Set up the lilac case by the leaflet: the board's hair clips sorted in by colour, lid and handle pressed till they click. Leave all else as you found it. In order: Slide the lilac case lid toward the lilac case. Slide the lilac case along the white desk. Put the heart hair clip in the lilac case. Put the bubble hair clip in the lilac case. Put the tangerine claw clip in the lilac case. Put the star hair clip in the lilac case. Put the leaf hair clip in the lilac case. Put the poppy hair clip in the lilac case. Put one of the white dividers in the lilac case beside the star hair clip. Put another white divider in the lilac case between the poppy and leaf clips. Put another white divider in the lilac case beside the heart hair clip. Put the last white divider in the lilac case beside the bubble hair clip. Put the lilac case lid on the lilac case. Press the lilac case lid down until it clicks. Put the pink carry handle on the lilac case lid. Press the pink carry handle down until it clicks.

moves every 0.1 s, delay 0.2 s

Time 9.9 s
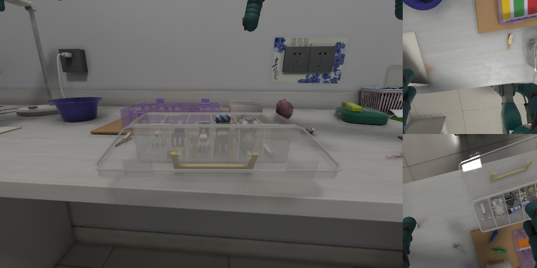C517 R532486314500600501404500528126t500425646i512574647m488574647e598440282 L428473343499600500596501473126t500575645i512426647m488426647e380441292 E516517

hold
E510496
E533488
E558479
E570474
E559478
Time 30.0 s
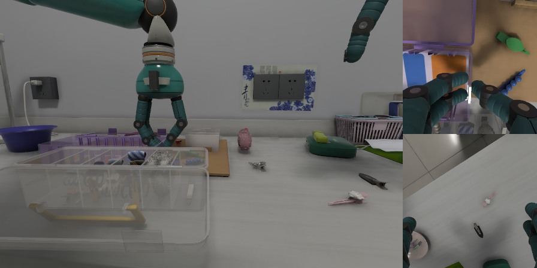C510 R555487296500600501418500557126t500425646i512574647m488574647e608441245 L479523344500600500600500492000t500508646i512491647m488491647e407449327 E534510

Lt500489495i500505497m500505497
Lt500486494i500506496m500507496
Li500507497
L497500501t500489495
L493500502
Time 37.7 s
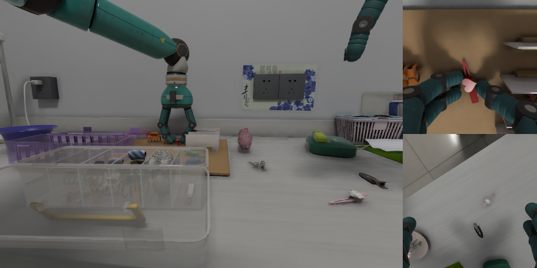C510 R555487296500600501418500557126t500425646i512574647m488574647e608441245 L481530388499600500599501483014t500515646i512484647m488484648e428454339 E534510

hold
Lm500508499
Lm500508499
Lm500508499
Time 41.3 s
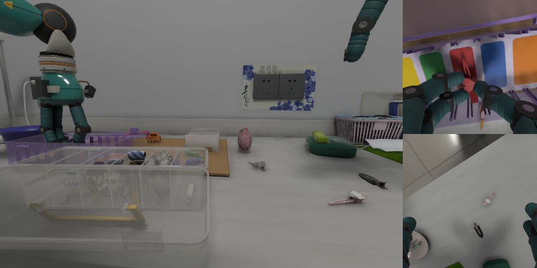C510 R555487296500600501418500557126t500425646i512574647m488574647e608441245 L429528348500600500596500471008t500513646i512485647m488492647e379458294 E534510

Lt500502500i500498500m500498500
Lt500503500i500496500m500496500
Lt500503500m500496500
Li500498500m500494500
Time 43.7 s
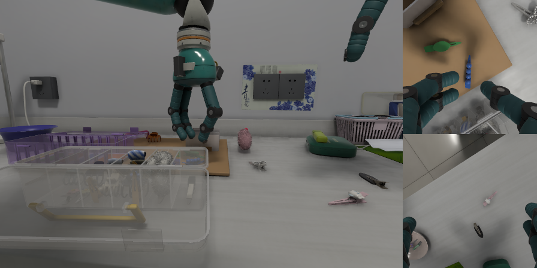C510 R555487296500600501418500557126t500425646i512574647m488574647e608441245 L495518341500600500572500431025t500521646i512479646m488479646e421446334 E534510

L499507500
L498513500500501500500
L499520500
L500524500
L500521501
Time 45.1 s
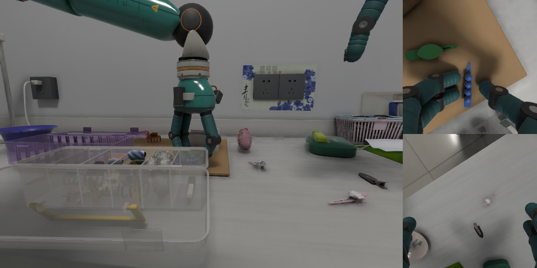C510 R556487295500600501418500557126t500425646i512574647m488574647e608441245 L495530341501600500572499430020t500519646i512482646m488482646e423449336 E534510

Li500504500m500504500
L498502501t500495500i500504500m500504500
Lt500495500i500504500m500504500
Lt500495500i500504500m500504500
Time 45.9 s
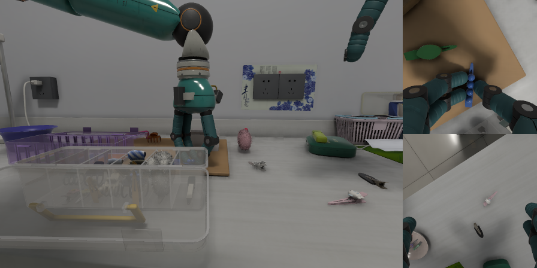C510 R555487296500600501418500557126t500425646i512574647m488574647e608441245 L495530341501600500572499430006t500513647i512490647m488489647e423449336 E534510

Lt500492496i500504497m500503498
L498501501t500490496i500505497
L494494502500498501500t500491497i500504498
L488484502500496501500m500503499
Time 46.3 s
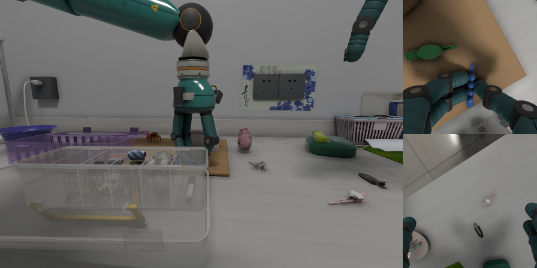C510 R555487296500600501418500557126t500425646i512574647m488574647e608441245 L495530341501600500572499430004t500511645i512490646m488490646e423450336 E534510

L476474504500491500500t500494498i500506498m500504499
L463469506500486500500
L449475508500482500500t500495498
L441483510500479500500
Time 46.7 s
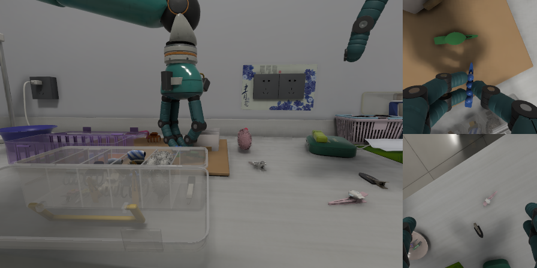C510 R555487295500600501418500557126t500425646i512574647m488574647e608441245 L482518343500600500582500443004t500510645i512489647m488490647e411448330 E534510

L437492511500477501500t500494498m500505498
L438498511500477501500
L441500510500479501500e466513463
L448500509500481501500
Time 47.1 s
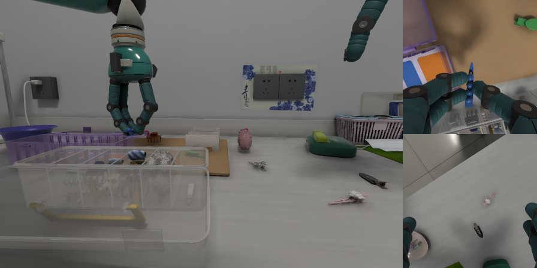C510 R556487296500600501418500557126t500425646i512574647m488574647e608441245 L458515347500600500595500470004t500511646i512489647m488490646e391452313 E534510

L462500507500486500500
L475501504500491500500
L488500502
L497500501500499501500
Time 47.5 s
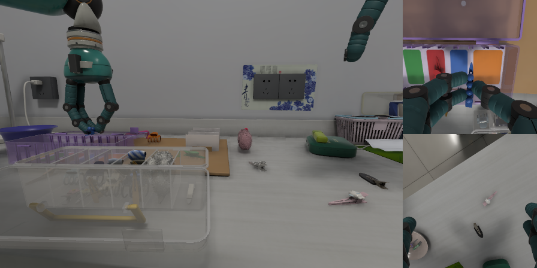C510 R556487296500600501418500557126t500425646i512574647m488574647e608441245 L440516350501600500600499493004t500511646i512489647m488490646e383455302 E534510

hold
hold
L500506501500498500500
L499514502500495500500
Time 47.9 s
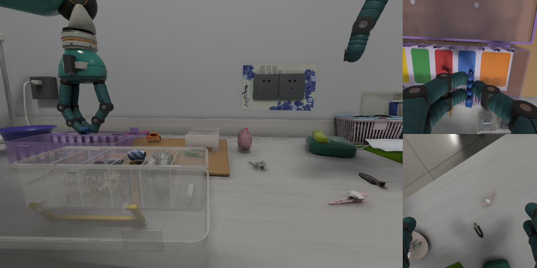C510 R555487296500600501418500557126t500425646i512574647m488574647e608441245 L440515351500600500600500493004t500511646i512489647m488490646e383455302 E534510

L499521502
L500525501
L501522500
L500516500t500496498i500505498m500503499e501502502
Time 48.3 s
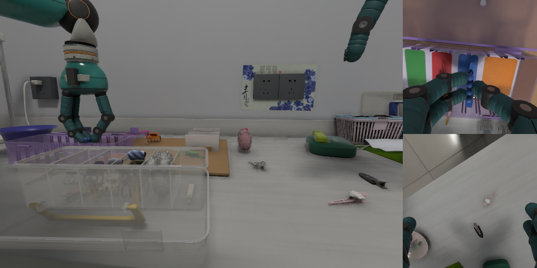C510 R555487296500600501418500557126t500425646i512574647m488574647e608441245 L439524351500600500600500497004t500511646i512489647m488490646e383455302 E534510

L500509500t500499499i500502499m500501499e500503501
L500503500t500501500i500499500m500499500
Lt500502500i500498500m500498500
Lt500503500i500496500m500496500
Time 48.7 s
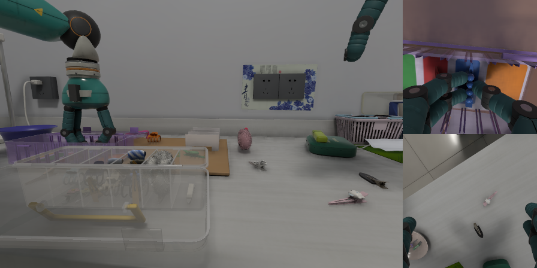C510 R555487296500600501418500557126t500425646i512574647m488574647e608441245 L439528351500600500600500497006t500512646i512489647m488489646e384455303 E534510

Lt500504500i500495500m500495500
Lt500504500i500497500m500496500
Li500498500
L500494500
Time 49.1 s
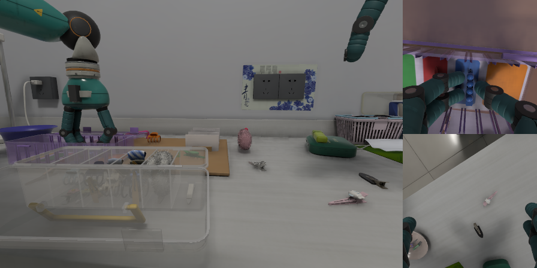C510 R555487296500600501418500557126t500425646i512574647m488574647e608441245 L439528351500600500600500497014t500516646i512485647m488485646e384455303 E534510

L500486500t500501500i500499500m500499500
L502476503500503500500t500509500i500491500m500491500
L505467508500508500500t500512500i500488500m500488500
L511468518500516500500
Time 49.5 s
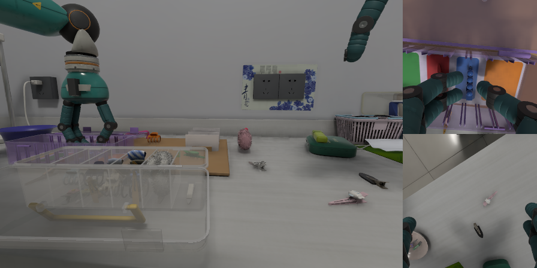C510 R555487296500600501418500557126t500425646i512574647m488574647e608441245 L440522352500600500600500496019t500518646i512483647m488483646e383455303 E534510

L516473529499525500500
L521483538499534500500
L525494544500539500500
L527500547501542500500
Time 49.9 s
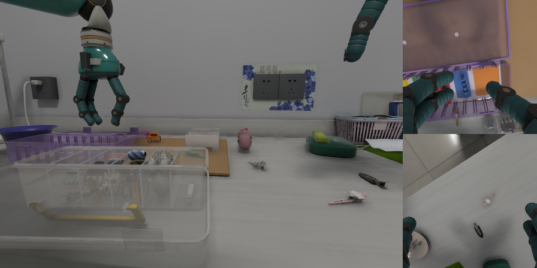C510 R555487296500600501418500557126t500425646i512574647m488574647e608441245 L446511364500600499592500461039t500529646i512472647m488472646e391452313 E534510

L527500548501543500500
L525505545501540500500e541494530
L522511540501536500500
L517512531502528500500
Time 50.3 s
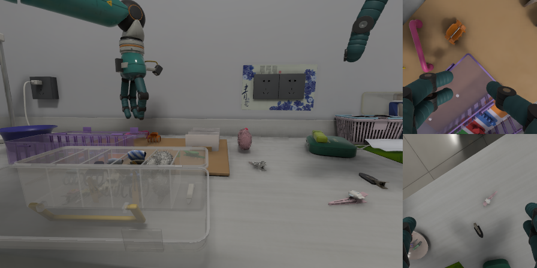C510 R555487296500600501418500557126t500425646i512574647m488574647e608441245 L458512384500600499552499414040t500529646i512472647m488472646e408449328 E534510

L511512522501519500500
L506507512501511500500
L502503504
hold
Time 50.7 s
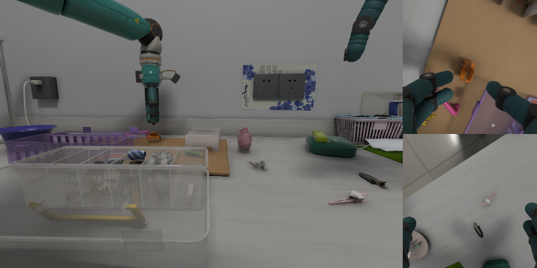C510 R555487296500600501418500557126t500425646i512574647m488574647e608441245 L463516394500600499523499403040t500529646i512472647m488472646e419450334 E534510

hold
L499506500500502500500
L498513500500505500500
L498520499
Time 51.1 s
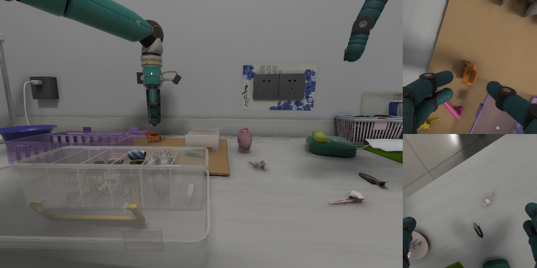C510 R555487296500600501418500557126t500425646i512574647m488574647e608441245 L463517394499600500521500402040t500529646i512472647m488472646e419450334 E534510

L499523500
L500521500
L500516500
L500509500
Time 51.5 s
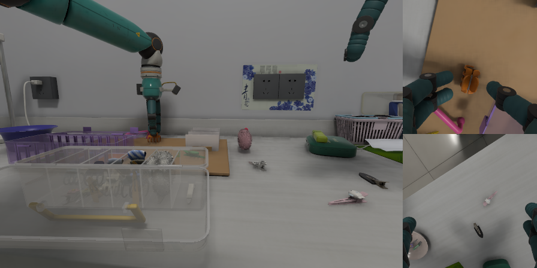C510 R556487296500600501418500557126t500425646i512574647m488574647e608441245 L463527394499600500518500402040t500529646i512472647m488472646e419453335 E534510

hold
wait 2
Lt500494500i500505500m500505500
hold
Lt500494500i500505500
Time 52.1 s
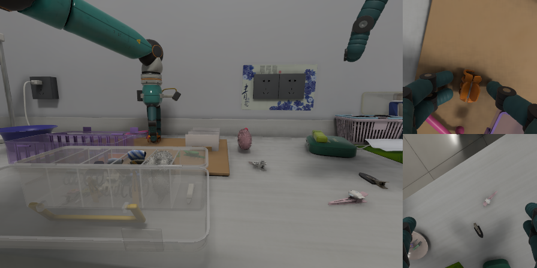C510 R555487296500600501418500557126t500425646i512574647m488574647e608441245 L463529394500600500518500402039t500529646i512472647m488472646e419454335 E534510

Lt500494500i500505500m500505500
Lt500494500i500505500m500505500
Lt500494500i500505500
Lt500494500i500505500m500505500
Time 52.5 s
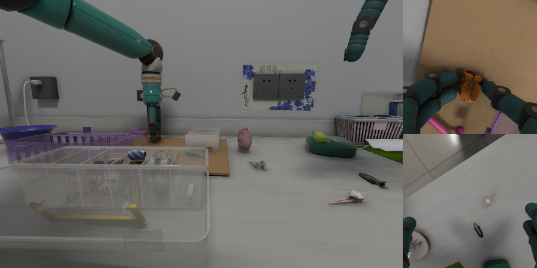C510 R555487296500600501418500557126t500425646i512574647m488574647e608441245 L463529394500600500518500402024t500520646i512479647m488479646e419454335 E534510

Lt500499500i500505500m500499500
Lt500500499i500505500
Lt500497499i500501500m500502500
Lt500492498i500502499m500505499
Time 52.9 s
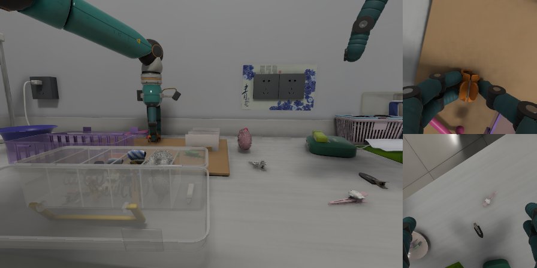C510 R555487296500600501418500557126t500425646i512574647m488574647e608441245 L463528394500600500518500402020t500518646i512483647m488479647e419454335 E534510

Lt500493498
L500496500m500504499
L500490500i500503499
L499481497500497499500t500496499
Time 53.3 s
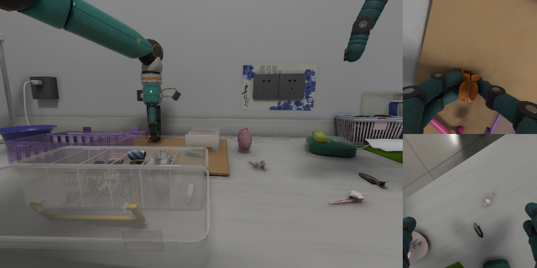C510 R555487296500600501418500557126t500425646i512574647m488574647e608441245 L463528394500600500518500402018t500516646i512483647m488480647e419453335 E534510

L497473490500492498500
L493471481499484496500
L490475471498475494500
L487483463497467492500
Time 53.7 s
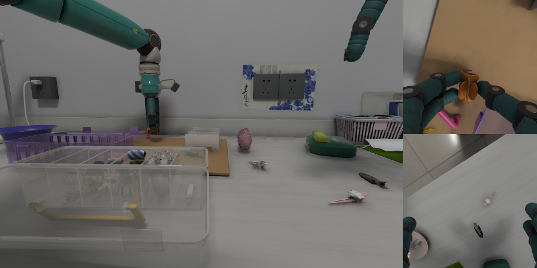C510 R555487296500600501418500557126t500425646i512574647m488574647e608441245 L462519391502600500526500403018t500516646i512483647m488480647e413451331 E534510

L485493457495462491500t500495498i500504498
L483498453493460491500
L483500452491459491500m500505498e460510460
L485501455491461491500i500504499e465511459
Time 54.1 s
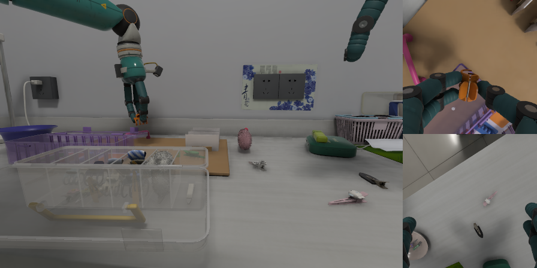C510 R555487296500600501418500557126t500425646i512574647m488574647e608441245 L455513371516599499575488435017t500516646i512483647m488480647e395451317 E534510

L486504459490465492500e470512460
L488506468491472494500
L492506478493480495500
L496506487496489497500
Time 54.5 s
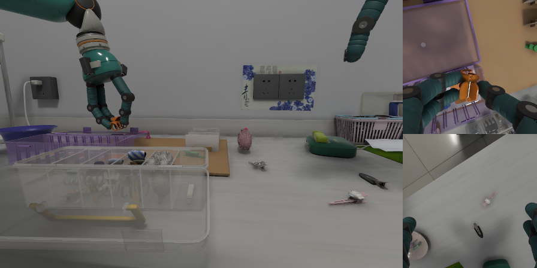C510 R555487296500600501418500557126t500425646i512574647m488574647e608441245 L450514355527596499594473478017t500516646i512483647m488481646e382456300 E534510

L498503495498496499500
L500501499499499500500
L500500500
hold
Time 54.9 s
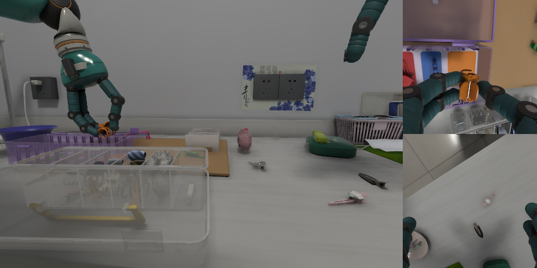C510 R556487296500600501418500557126t500425646i512574647m488574647e608441245 L449516350531595498595469494017t500516646i512483647m488481646e380457296 E534510

L500501502499499498500
L501502506498496495500
L502508507498494493500
L502517506498495493500
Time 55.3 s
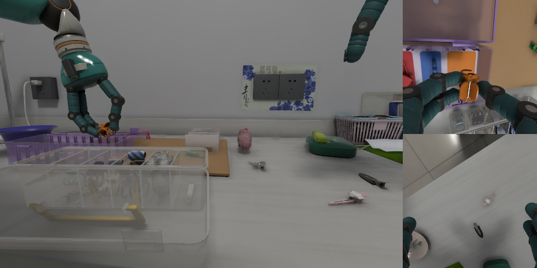C510 R555487296500600501418500557126t500425646i512574647m488574647e608441245 L449516351534594497594466497017t500516646i512483647m488481646e380457296 E534510

L501521504498497496500
L501519502
L500514501t500497499i500502499m500502499
L499507500t500501500i500501500m500501500
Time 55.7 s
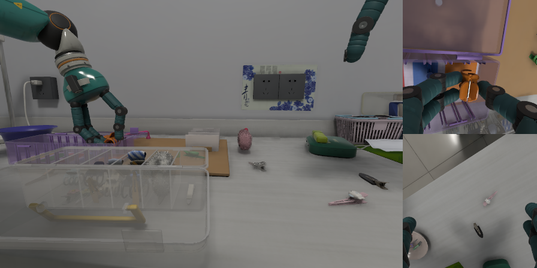C510 R555487296500600501418500557126t500425646i512574647m488574647e608441245 L450524353540591497592460502017t500516646i512483647m488481646e380457297 E534510

L500502500t500502500i500498500m500499500
Lt500503500i500497500m500497500
Lt500503500i500496500m500496500
Lt500504500i500498500m500498500
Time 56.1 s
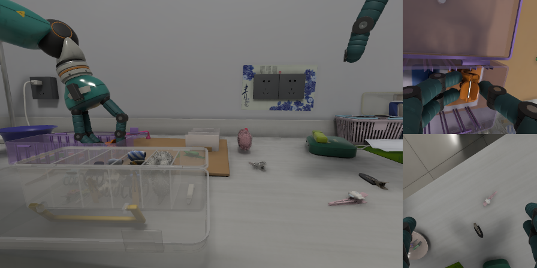C510 R555487296500600501418500557126t500425646i512574647m488574647e608441245 L450526353540592497592460502021t500518646i512482647m488480646e380457297 E534510

Li500499500m500502500
Lm500502500
Lt500500499m500502500
hold
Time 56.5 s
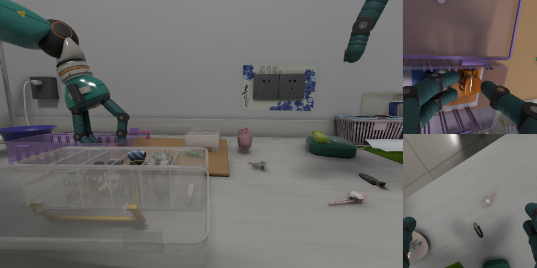C510 R555487296500600501418500557126t500425646i512574647m488574647e608441245 L450526353540592497592460502026t500522646i512480647m488479646e380457297 E534510

hold
hold
L500491500e497504496
L500482500
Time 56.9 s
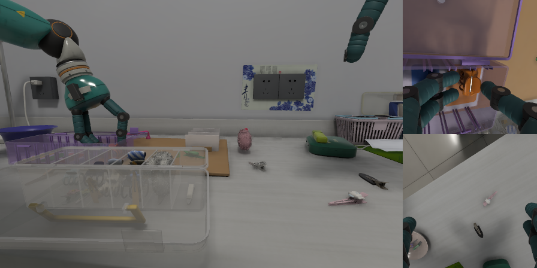C510 R555487296500600501418500557126t500425646i512574647m488574647e608441245 L450526353540592497592460502025t500522645i512480647m488479646e380457297 E534510

L499475500500499500500
L499473502
L496479511499497502500
L492487523497494505500
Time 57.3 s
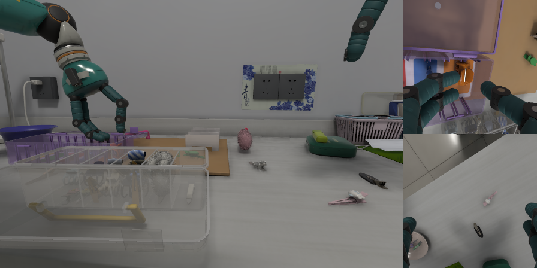C510 R555487296500600501418500557126t500425646i512574647m488574647e608441245 L449516354540592498592460503025t500522645i512480647m488479646e380457296 E534510

L487494535496490508500
L484498544496487510500
L481500551496485512500
L480500556497484513500
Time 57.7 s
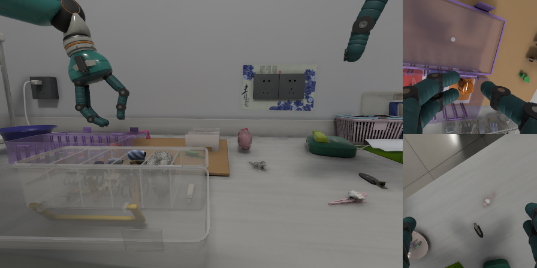C510 R555487296500600501418500557126t500425646i512574647m488574647e608441245 L444512368530595498594471518025t500522645i512480647m488480646e386453306 E534510

L479501557498483513500
L479502555498483513500
L481507551499484512500e542499535
L484512544501486510500
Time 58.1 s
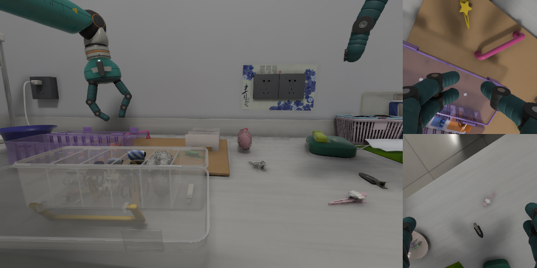C510 R555487296500600501418500557126t500425646i512574647m488574647e608441245 L434512392512599498590490542025t500522645i512480647m488480646e401451323 E534510

L488512533502490508500
L491511521501494506500
L495506511501497503500
hold
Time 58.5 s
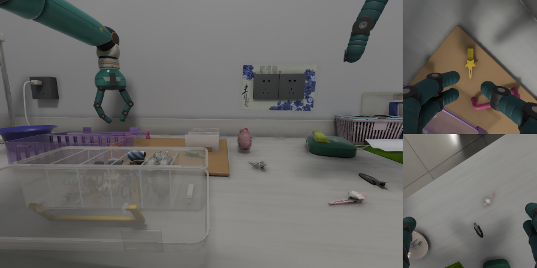C510 R555487296500600501418500557126t500425646i512574647m488574647e608441245 L428517407501600499583500556025t500522645i512480647m488480646e415453333 E534510

hold
hold
L500507500500498500500
L500514500500497500500
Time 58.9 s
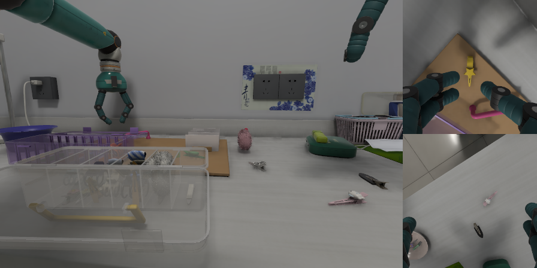C510 R555487296500600501418500557126t500425646i512574647m488574647e608441245 L428518408500600500583500556025t500522645i512480647m488480646e416454334 E534510

L500521499
L500524500
L500521500
L500515500
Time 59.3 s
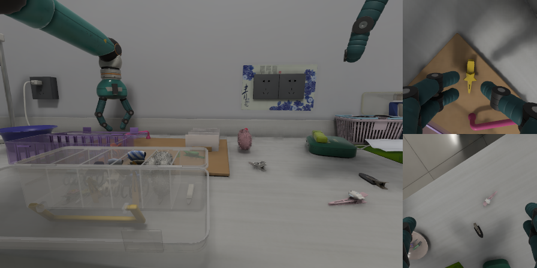C510 R555487296500600501418500557126t500425646i512574647m488574647e608441245 L428526408500600500581500559025t500522645i512480647m488480646e416456334 E534510

L500508500
L500503500
hold
hold
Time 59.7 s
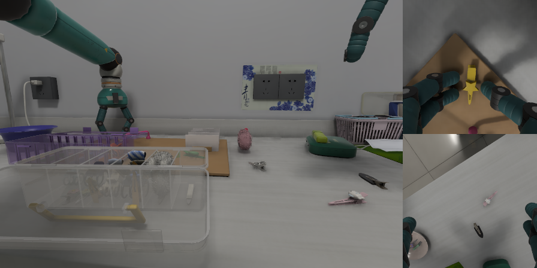C510 R555487295500600501418500557126t500425646i512574647m488574647e608441245 L428530408500600500581500559024t500522645i512480646m488480646e416458335 E534510

L500503500
hold
Li500499501
Lm500499501
hold
Li500498501
L501504500
hold
L500503500
L500502500t500497501i500503501m500503501
Lt500496500i500504500m500504500
Lt500495500i500505500m500505500
L501502501t500495500i500506500m500506500
Lt500495500
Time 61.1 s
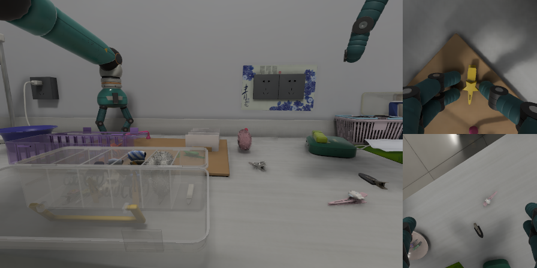C510 R555487295500600501418500557126t500425646i512574647m488574647e608441245 L427530407500600500581500559020t500518645i512482647m488481647e416458335 E534510

Lt500495500i500506500m500506500
Lt500495500i500506499m500506499
Lt500499500i500507499m500507499
Li500501499
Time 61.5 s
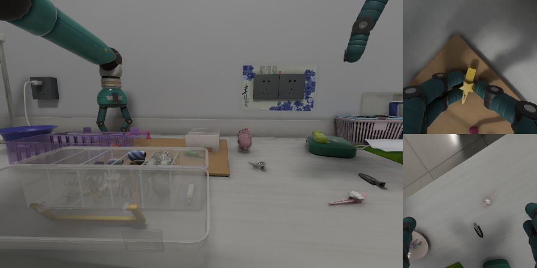C510 R555487296500600501418500557126t500425646i512574647m488574647e608441245 L427530408500600500581500559011t500513646i512486647m488484648e416458335 E534510

Lt500500499m500507499
Lt500494498i500503499m500503499
Lt500493497i500505498m500504498
L502501501t500493498i500505499
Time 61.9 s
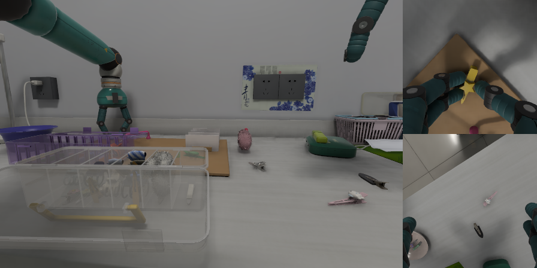C510 R555487296500600501418500557126t500425646i512574647m488574647e608441245 L427530408500600500581500559011t500514646i512487647m488485648e416458335 E534510

L501495500t500495498m500506498
L501486499500498500500
L498475495500494501500i500505498
L497469491500489503500
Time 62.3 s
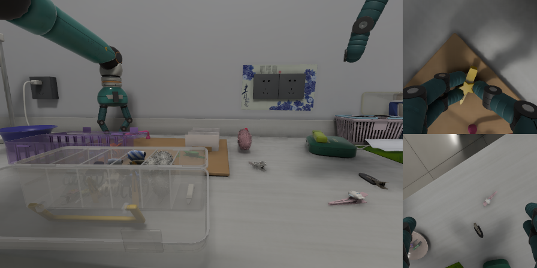C510 R555487296500600501418500557126t500425646i512574647m488574647e608441245 L428527407500600500580500559009t500513645i512487647m488485647e416457334 E534510

L496470486501482504500
L495475481501475505500
L493485476502469506500
L491494472503465507500
